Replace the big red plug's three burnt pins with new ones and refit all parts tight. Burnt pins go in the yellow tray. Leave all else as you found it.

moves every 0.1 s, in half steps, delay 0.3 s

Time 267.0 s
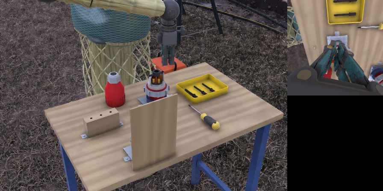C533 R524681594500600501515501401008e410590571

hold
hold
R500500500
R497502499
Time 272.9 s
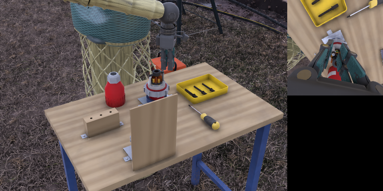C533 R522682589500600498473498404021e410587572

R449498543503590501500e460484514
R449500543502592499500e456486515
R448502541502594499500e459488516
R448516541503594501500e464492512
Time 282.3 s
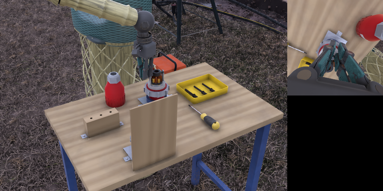C533 R499687579501600498434502575018e386584579

R500492500
R502478499
R504468498499494498500
R511470495500484500500
R520480491500466500530e514500496
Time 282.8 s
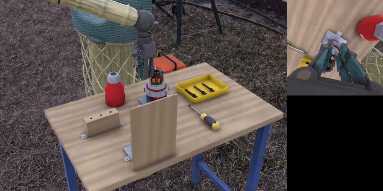C533 R498686578501600498434502575020e386584579

R532490483500442500500e526508488
R539498476501424502500e532512483
R545498473499416503500e542512481
R548498474498412501500e543514483
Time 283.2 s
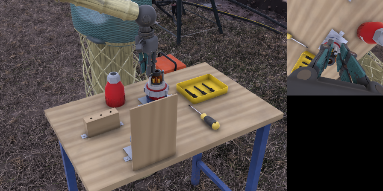C533 R503680576502600499417502555036e387583579

R548498474500412500500e541512484
R546500475500412500500e544514485
R546500475497412499500e542514485
R547506477497412499500e542518485
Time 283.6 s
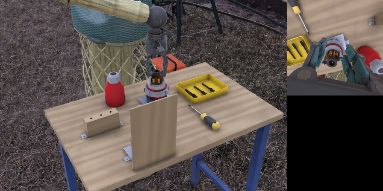C533 R512680570501600501400501493050e397585575

R547512477498412501500e544522485
R546520475498412501500e545526484
R546526475499412498500e544528485
R546530475499414498500e542530485
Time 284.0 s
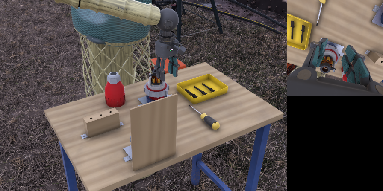C533 R521681565500600501420501439050e404588573

R544530476497414499500e543534487
R545532478497412499500e543532489
R545532478499412498500e543534489
R545532478499412498500e544532491
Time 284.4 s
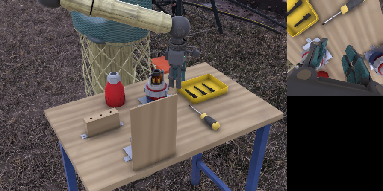C533 R532687559500600501483500402050e417596569

R544532476499412498500e541532493
R544530476497412499500e543534494
R544530476497412499500e541534494
R545532478499412498500e544536495
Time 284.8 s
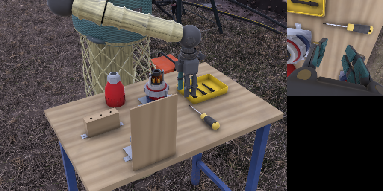C533 R542694554500600501548501412050e427604567

R544532476499414498500e543532498
R542532477499412498500e546532499
R544530476497412499500e542534501
R544530476497414499500e545536502
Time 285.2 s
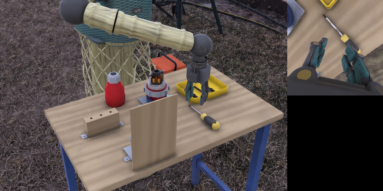C533 R552702548499600501592501460050e437611566

R540532477499418498500e543534503
R536526477499428498500e535528504
R524518485497448499500
R514508492497468499500
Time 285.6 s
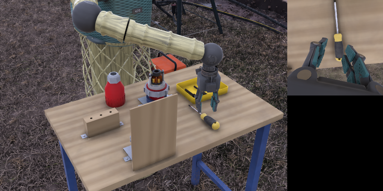C533 R561708543499600501597501524050e447619566

R505502498
hold
R501500502500500500500
hold
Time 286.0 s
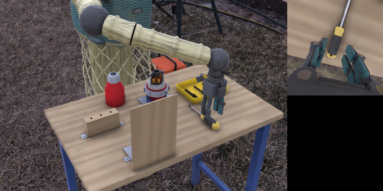C533 R565711541499600500587500549050e451621567

hold
R500500500
hold
R498512501500502500500
R496528502500504500500
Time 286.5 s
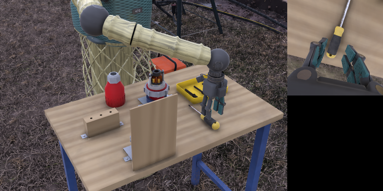C533 R565711541500600500587500549050e452621567

R496544502500504500500
R496552502500504500500e502530499
R499544503e500526500
R499528503e500518500
